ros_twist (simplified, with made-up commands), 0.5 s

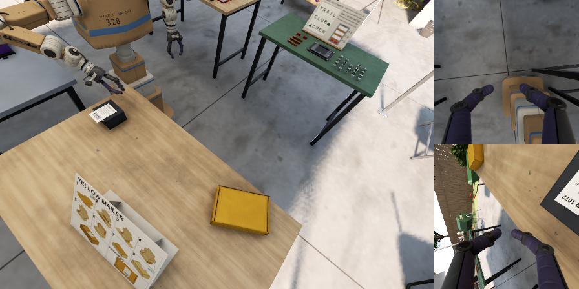R 468 -283 179, 70 42 -58, -49 -31 -82, 16, tips 0 -17 145, 0 15 145. L 349 180 137, 21 0 -98, 0 -100 0, 45, tips 0 31 146, 0 -31 147. Base. Camera 1279 -571 952, -28 47 -84, 71 69 15

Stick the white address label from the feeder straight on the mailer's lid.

right_twist: {linear: {x: -0.037, y: -0.245, z: -0.062}, angular: {x: 0.06, y: -0.02, z: 0.78}}
right_gripper: {position: 0.022}
right_thumb: {thumb_x: 0.000, thumb_y: -0.014, thumb_z: 0.006}
right_index: {index_x: 0.000, index_y: 0.022, index_z: 0.008}
left_twist: {linear: {x: 0.000, y: 0.000, z: 0.000}, angular: {x: 0.00, y: 0.00, z: 0.00}}
left_gripper: {position: 0.045}
left_thumb: {thumb_x: 0.000, thumb_y: 0.000, thumb_z: 0.000}
left_index: {index_x: 0.000, index_y: 0.000, index_z: 0.000}
cmd_vel: {linear: {x: 0.000, y: 0.000}, angular: {z: 0.000}}
